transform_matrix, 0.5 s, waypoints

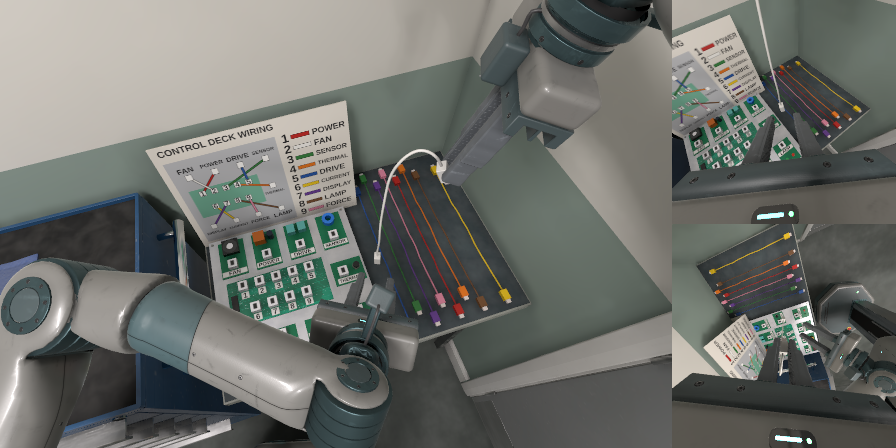R 590 -362 474, 5 25 -97, -97 24 1, 15. L 526 -269 259, 69 -20 -69, -27 -96 1, 36. Base. Camera 335 -225 805, 49 2 -87, -4 -100 -5
right matrix: -0.229 -0.972 0.053 0.590 -0.939 0.235 0.251 -0.362 -0.257 0.008 -0.966 0.474; gripper: 0.015
left matrix: 0.668 -0.271 0.693 0.526 -0.184 -0.963 -0.199 -0.269 0.721 0.005 -0.693 0.259; gripper: 0.036
base: 0.000 0.000 0.000

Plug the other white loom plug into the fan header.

right matrix: -0.229 -0.972 0.054 0.588 -0.939 0.235 0.251 -0.369 -0.257 0.007 -0.966 0.474; gripper: 0.000
left matrix: 0.667 -0.271 0.694 0.541 -0.184 -0.963 -0.199 -0.270 0.721 0.005 -0.692 0.227
